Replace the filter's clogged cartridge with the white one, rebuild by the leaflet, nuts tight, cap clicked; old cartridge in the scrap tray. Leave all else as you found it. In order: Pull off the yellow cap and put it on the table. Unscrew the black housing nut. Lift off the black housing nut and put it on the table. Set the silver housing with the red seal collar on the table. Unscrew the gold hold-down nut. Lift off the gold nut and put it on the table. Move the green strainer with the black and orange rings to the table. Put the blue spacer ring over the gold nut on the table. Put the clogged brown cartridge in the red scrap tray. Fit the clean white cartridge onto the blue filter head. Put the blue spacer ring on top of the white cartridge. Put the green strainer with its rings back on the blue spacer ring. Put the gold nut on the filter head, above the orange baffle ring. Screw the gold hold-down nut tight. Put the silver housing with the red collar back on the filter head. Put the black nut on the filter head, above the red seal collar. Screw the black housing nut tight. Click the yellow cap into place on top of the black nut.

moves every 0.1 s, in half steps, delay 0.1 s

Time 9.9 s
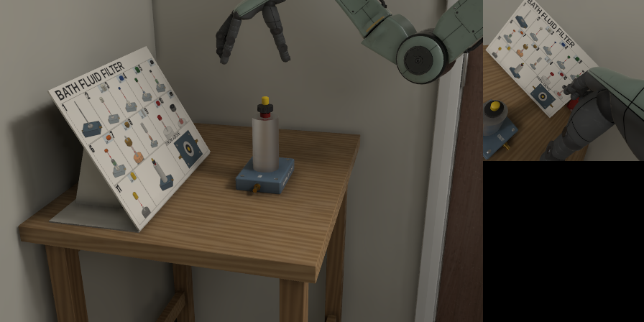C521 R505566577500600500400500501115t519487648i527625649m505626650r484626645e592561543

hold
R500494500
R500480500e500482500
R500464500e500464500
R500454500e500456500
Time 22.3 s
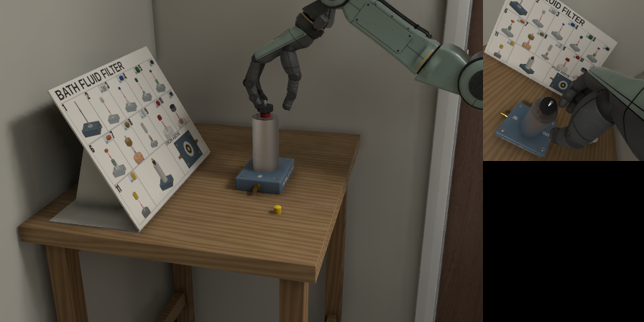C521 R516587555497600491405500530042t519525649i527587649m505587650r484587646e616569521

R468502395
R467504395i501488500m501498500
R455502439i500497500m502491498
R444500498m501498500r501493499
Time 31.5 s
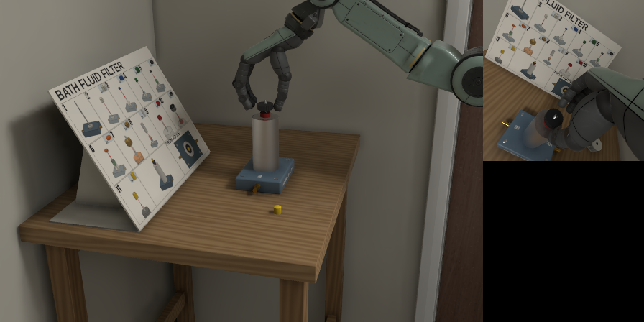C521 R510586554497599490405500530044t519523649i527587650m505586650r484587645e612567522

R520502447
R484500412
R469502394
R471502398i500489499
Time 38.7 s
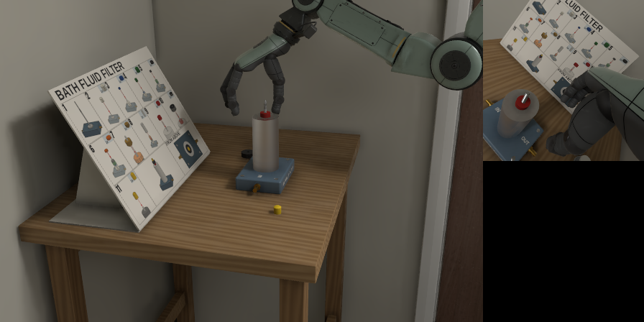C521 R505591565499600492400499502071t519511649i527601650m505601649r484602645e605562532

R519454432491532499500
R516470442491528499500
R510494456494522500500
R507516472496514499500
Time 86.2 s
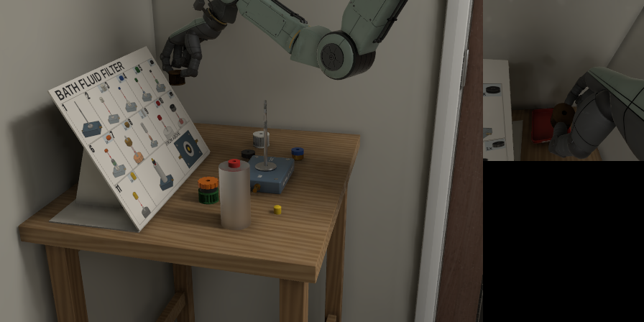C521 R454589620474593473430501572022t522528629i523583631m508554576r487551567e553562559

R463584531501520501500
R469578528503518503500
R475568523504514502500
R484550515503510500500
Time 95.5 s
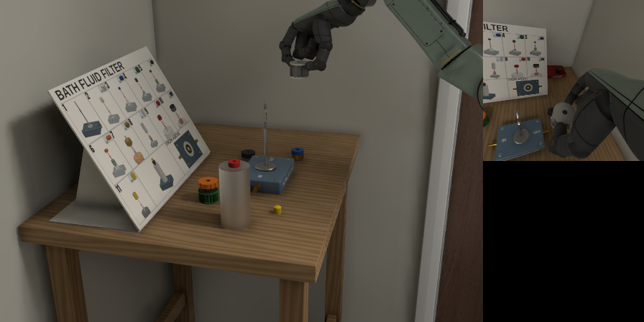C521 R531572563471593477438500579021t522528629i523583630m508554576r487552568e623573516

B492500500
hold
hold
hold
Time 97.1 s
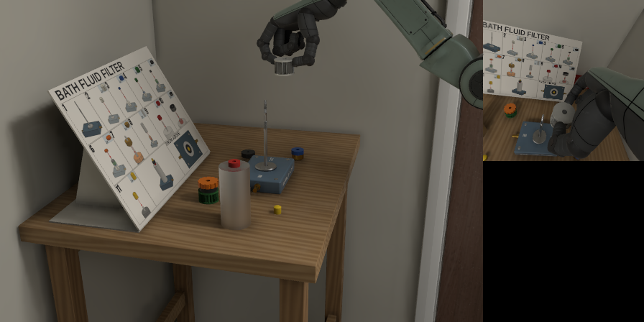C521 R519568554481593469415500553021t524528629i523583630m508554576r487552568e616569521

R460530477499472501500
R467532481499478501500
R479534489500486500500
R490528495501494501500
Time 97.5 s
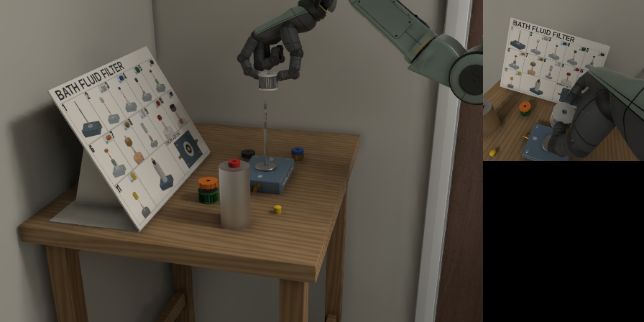C521 R511575549488593465406501535021t524528629i523583630m508554576r487552568e612566523

R497516497
hold
hold
hold
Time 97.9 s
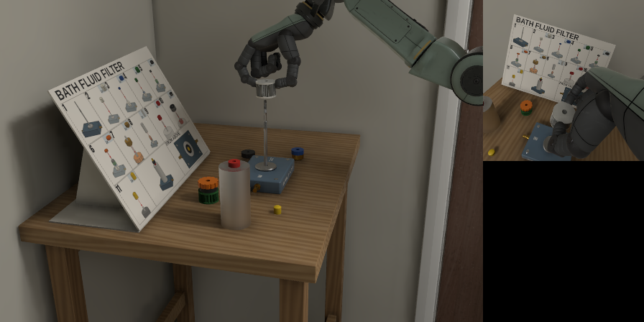C521 R511578548487593465406500534021t524528629i523583630m508554576r487552568e612567522

R501502501
R501506501
R500514500
R500526500t499505498
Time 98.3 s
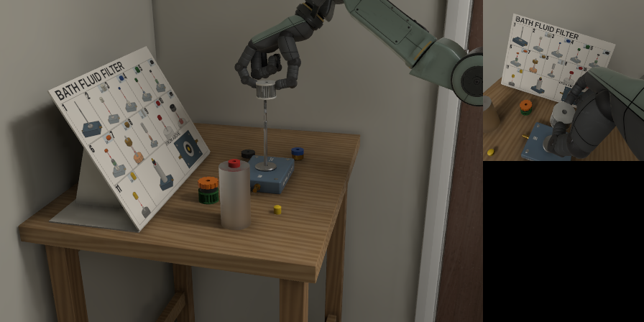C521 R511579548487593465406500534021t524528629i523583630m508554576r487552568e612567522

R500544500
R500562500
R500572500
R501578499
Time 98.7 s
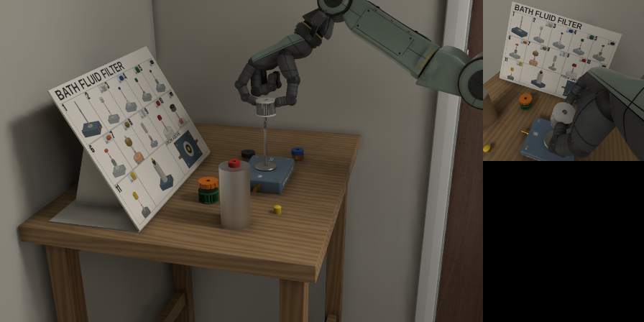C521 R510590548488593465406500533021t523528629i523583631m508554576r487552568e615568520

R501580499
R501580499
R501576499
R501566501t500503499i500495499
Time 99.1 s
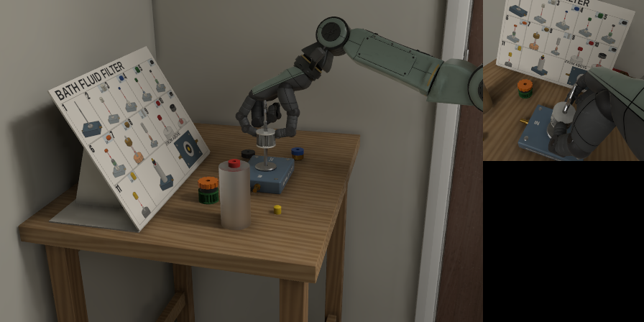C521 R510608548488593465406500533021t523528629i523583631m508554576r487552568e619570518

R501548501t500501500i500498500
R501528499t500499500i501500500
R501514499i500500499
Rt500499499i500500499
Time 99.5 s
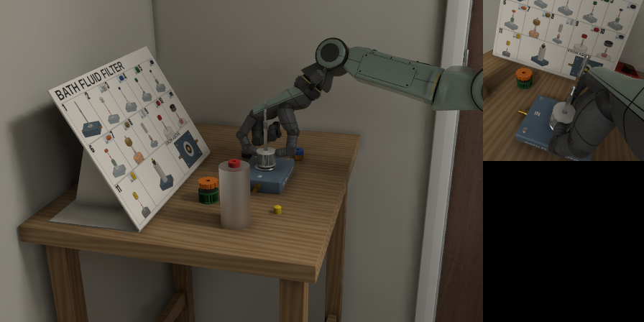C521 R510617548487593465406500534023t523527629i523585631m508554576r487552568e620571517

R500502500t500499500i500501500
Rt500496500i500503500
Rt499494503i499507502m500499504r500498503
Rt499496502i499505501m500498508r500497507
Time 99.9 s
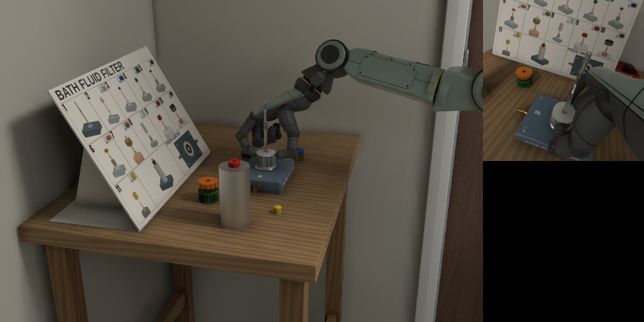C521 R510617548487593465406500534027t523524629i523587631m508554576r487552568e621571517

Rm500498509r500497508
R500488500t500505498i500496498m500500510r500498509
R500472500t500502499i500498500m500501506
R504464507t500503499i500497500m500501501r500500501
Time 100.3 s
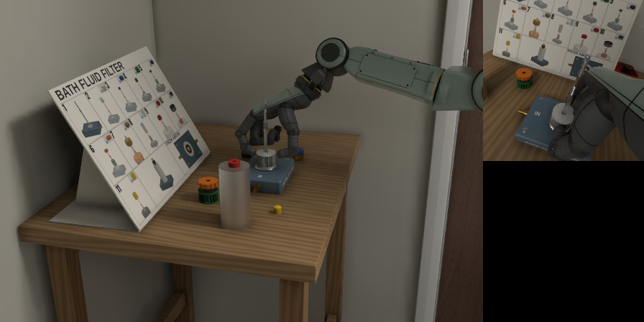C521 R510615548487593465406500534027t522524630i522589631m508552588r487548578e621571517

R513466521t500500499i500499499m500501501r500500501
R525480540t500498501i500501500m500500501
R538494560500502500500t500504499i500496499m500500499r500500499
R547508573501504499500t500501499i500499499m500500501r500501500
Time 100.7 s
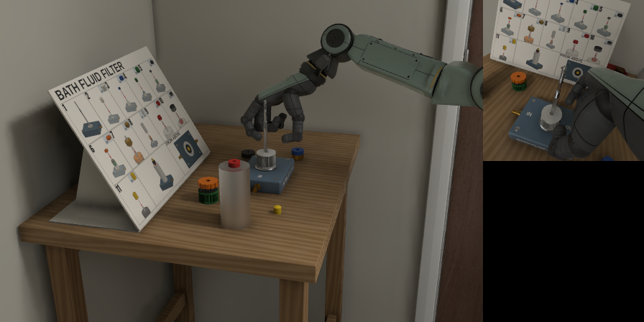C521 R515610555487593465406499534027t522524630i522588631m508552589r487548580e621570518

R551520581501504499500t500504499i500496499m500500499r500500499
R549530579501504499500t501500500i500501500m500500501r500500501
R546538572501504499500t500500501
R534540556t500499500i500501500
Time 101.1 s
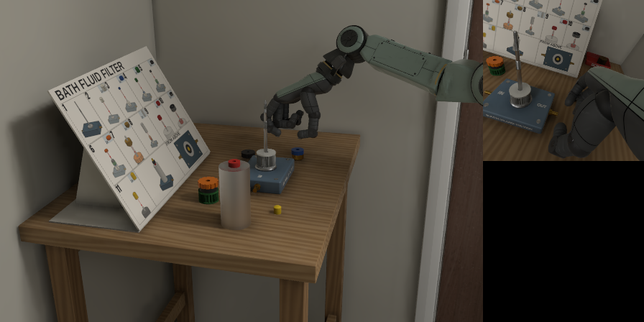C521 R526615572486593467407500537023t523527629i522586630m508552589r487548579e623570523

R519538534501502499500
R511528515
R504512504
R501502501
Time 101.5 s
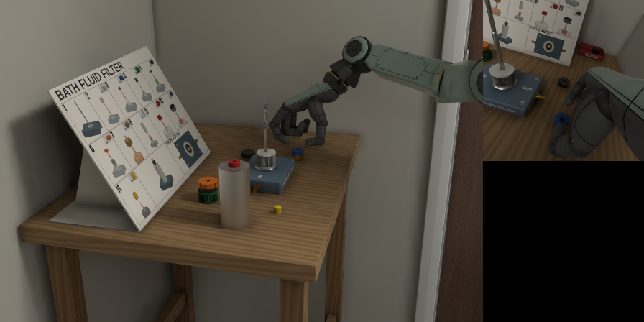C521 R530622579486593467408500538024t522526629i522586630m508552589r487548580e624569526

hold
hold
R500514500
R499526499
R499524499
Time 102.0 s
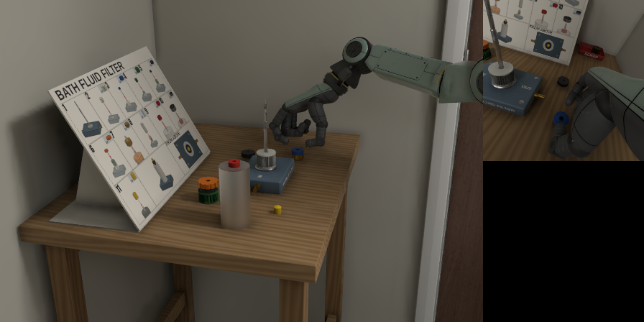C521 R530623579486594467408500538024t522526629i522586630m508552589r487548580e624569526

R499516499t500502500i500499500
R500508500t500505500i501495500
R501504499t500508500i501492500
Rt500510500i501490501
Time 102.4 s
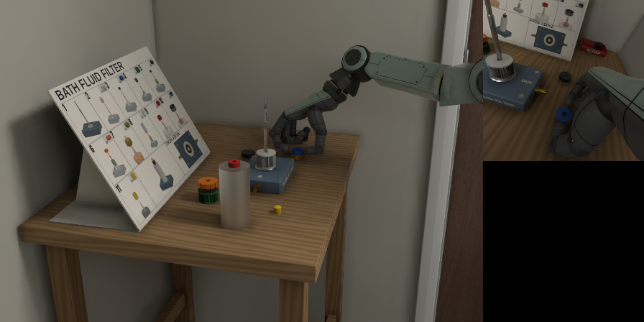C521 R530627579487594467408500538021t522528629i523585630m508552589r487548580e624569526

R500502500t500508500i500496500
Rt500496499i500500499
Rt500498498i500496497m500500498r500500498
Rt500502497i501493496m500500496r500500496
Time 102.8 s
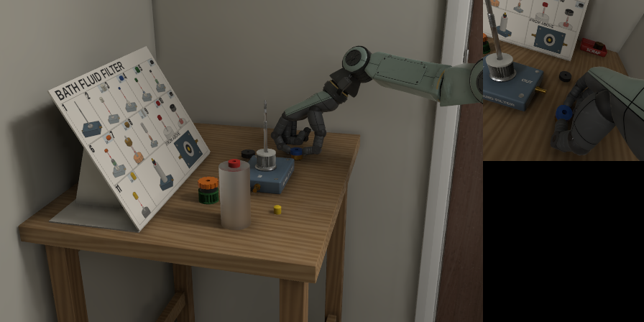C521 R530627579486594467408500538013t522534629i523580631m508552589r487548580e624569526

Rt501506498i501493498
R499498499t501508498i501493499m500500496r500500496
R499482499i501492498m500500496r500500497
R500464497t500508498i501491497m500500496r500500497
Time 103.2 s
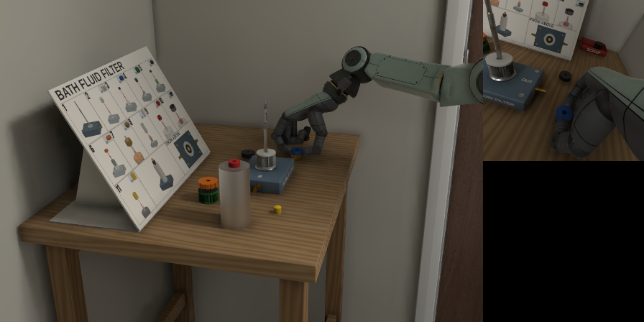C521 R530628579486594467408500538012t523533628i523577630m508553585r487548575e624569526

R495444491m500500496r500501497
R488428481m500500496r500501497
R480420469500498500500
R475420460m500501497r500501497
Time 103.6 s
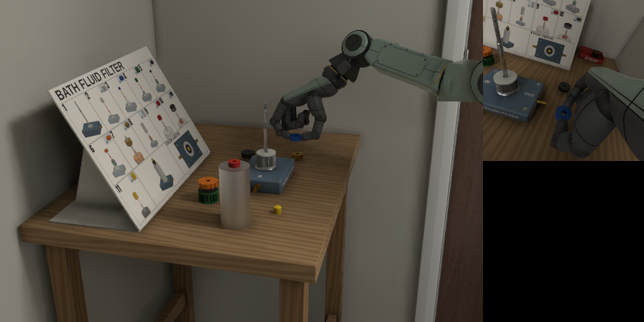C521 R528616577486594468408500538012t522534629i523577630m508553580r487549571e624570525

R471422456499496499500
R467424451
R465428448m500501499r500502499
R463430444499496501500
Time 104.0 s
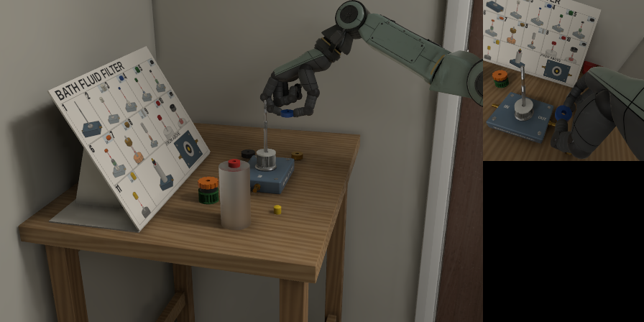C521 R522598567487594468407500537012t522534629i523577630m508554577r487550568e621569523

R462436443
R462446443499496499500
R469464450499496499500
R474480462
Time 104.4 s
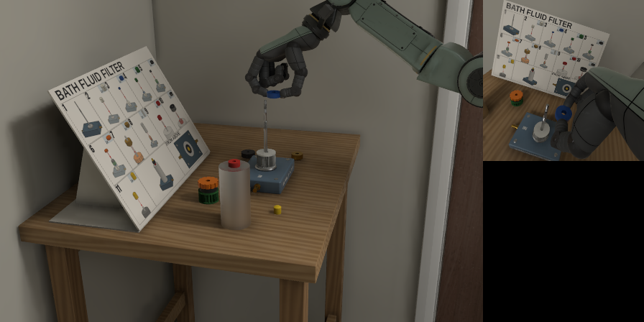C521 R514584554488594467406500535012t522534629i523577630m508554576r487552567e615568522

R484500476499498501500
R493512490
hold
R500502500
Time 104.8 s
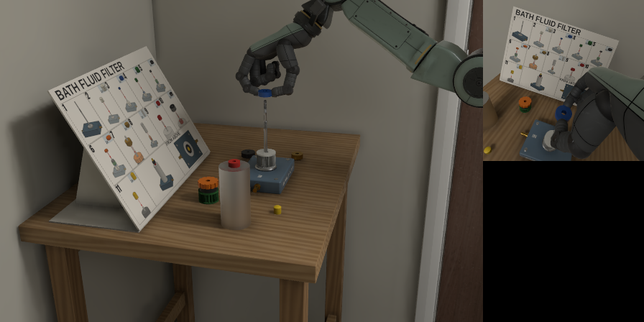C521 R510583548488594467406500533012t522534629i523577630m508554576r487552567e613567521

hold
hold
R500502500
R501506501
R501516501
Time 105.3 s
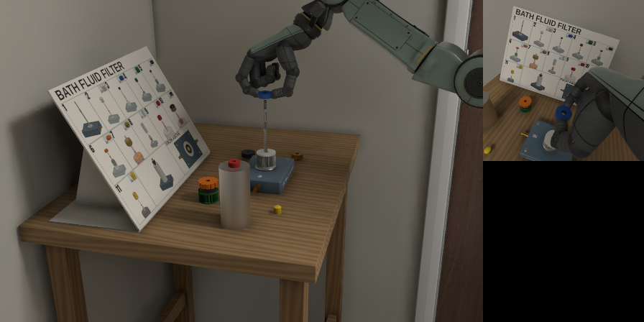C521 R510584548488593466406500533012t522534629i523577630m508554576r487552567e613568521

R500526500
R500544500
R500560500
R500572500
